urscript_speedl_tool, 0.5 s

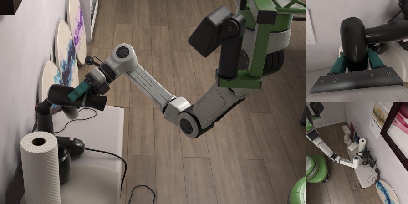R -207 917 1441, -70 51 -50, 12 78 62, 63. Camera 1199, 3 53 85, 100 -6 0

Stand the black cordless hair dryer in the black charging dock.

speedl(in_tool([-0.003, -0.118, 0.129, 0.36, 0.06, 0.44]), a=5)
rq_move(111)
